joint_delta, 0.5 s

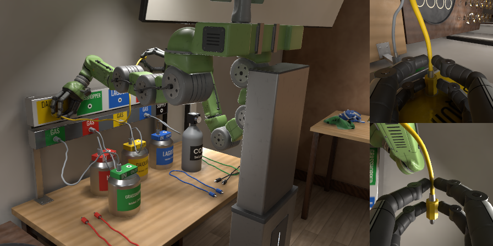R joints 9 -10 43 123 71 -77 1, 527 -94 607, 81 56 14, -15 -3 99, 3, tips 18 -8 147, 18 11 148, -18 15 146, -18 -13 146. L joints -14 76 5 18 86 133 42, 704 215 390, 1 70 -71, 4 71 70, 2, tips 19 7 147, 18 -11 148, -18 -14 146, -18 14 146. Torso joints 787. Base. Camera -503 984 767, 57 -77 -28, -80 -61 4

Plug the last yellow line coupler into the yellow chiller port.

R501499501502501499501497t500519490i500473485m500477489r500522489 L497445571506475523467498t500499496i500508494m500507496r500493496 B500500500
